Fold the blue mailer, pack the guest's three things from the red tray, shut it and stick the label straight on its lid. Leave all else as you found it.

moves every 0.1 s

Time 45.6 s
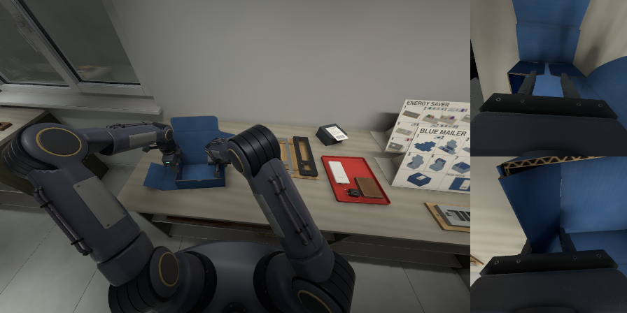C550 R479667379502594534400503496041e507559309 L426654368500600503495497600050e407553304 E500550

R507514501501502496478
R510512501500502495472
R509509500500502496500
R504507500500501496500
R504506500501502495500
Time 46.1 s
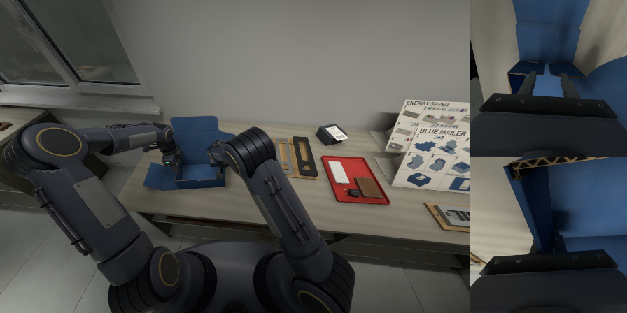C550 R483670380506594534400507497018e505561310 L426654368500600503495497600050e407553304 E500550

R505505500
R504505500501501496494
hold
hold
hold
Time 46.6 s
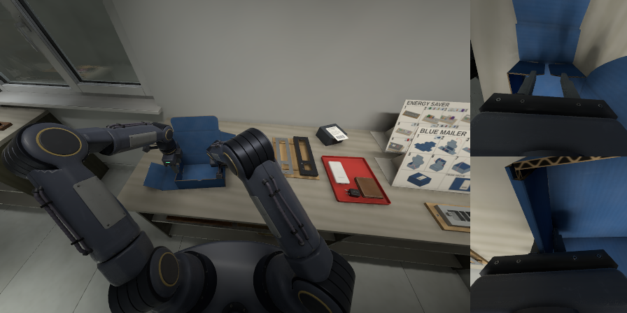C550 R484670380508594534400509497016e504561309 L427654368500600503495497600050e407553304 E500550

hold
hold
hold
hold
hold
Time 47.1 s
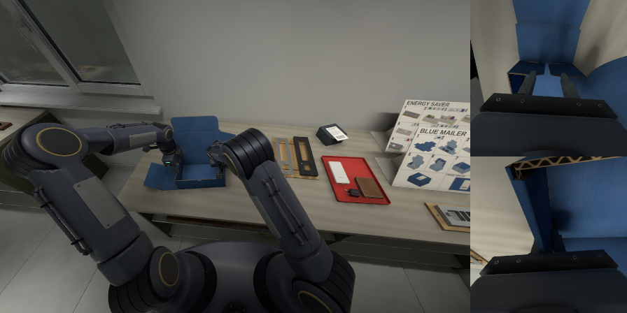C550 R484670380508594534400510497015e504561309 L427654368500600503495497600050e407553304 E500550

hold
R501507500
R500510501
R500513501
R501517501
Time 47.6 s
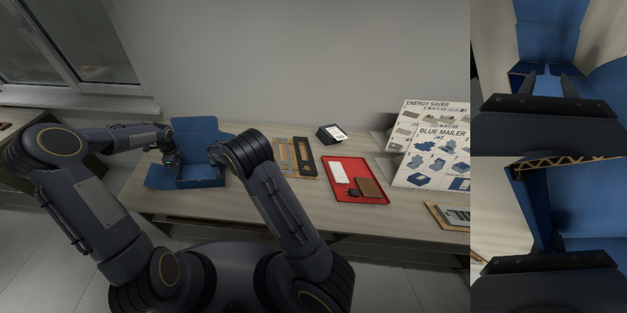C550 R483670380508594534400509497016e504562310 L426654368500600503495497600050e407553304 E500550

R501519501
R501520501500501497514
R501519501501500498500
hold
hold
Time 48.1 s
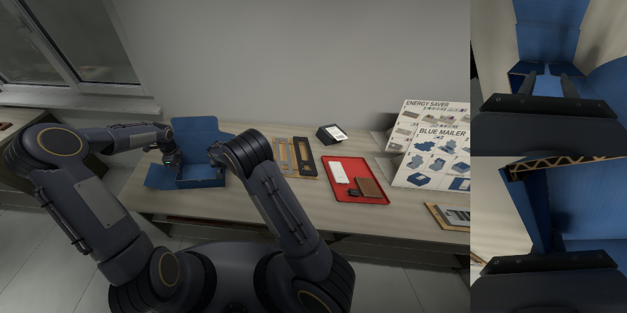C550 R483671380508594533400509498016e504563311 L426654368500600503495497600050e407553305 E500550

hold
hold
hold
L498509496
L496504496498499499500
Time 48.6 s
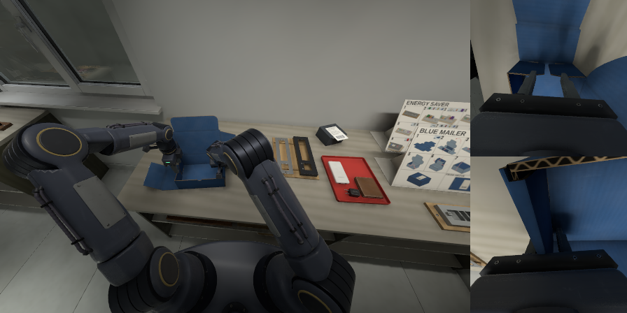C550 R483672380508594532401510497030e504563311 L426654368500600503495497600050e407553304 E500550

L494494496498493499500
R501515502 L493483496499486500500
R501511502 L492479498499481499497
R501508502 L489485498498481498492
R501507502 L486495498497482496500
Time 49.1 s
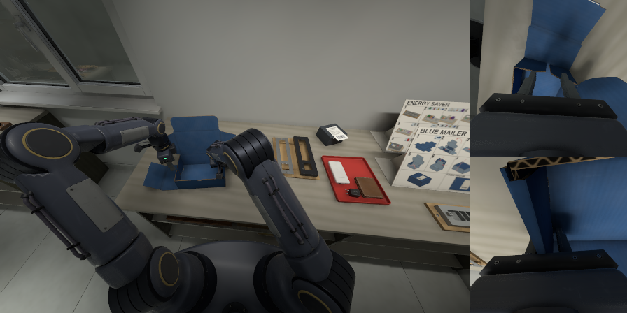C550 R484671379509594532401510497030e504562310 L422647366502600500469500595044e407550300 E500550

L484500498497482496489
R500508502 L483503498497482496500
L483504498497482496495
L482504497497481495500
L483504497497482495495
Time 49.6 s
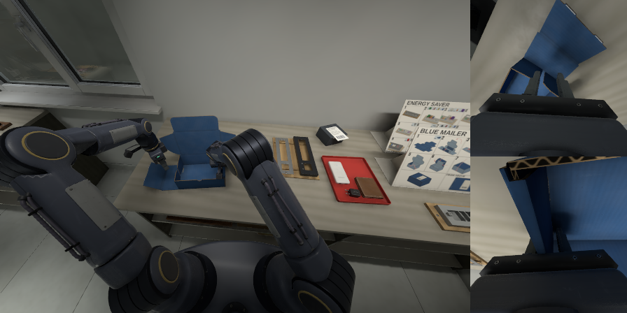C550 R484671380509594533401510497030e504562309 L414649365510599497443508582034e404552299 E500550

L482504498497482496500
L482504498497482496495
L482503498497482495500
L483504498497482495496
L483504499497482496500
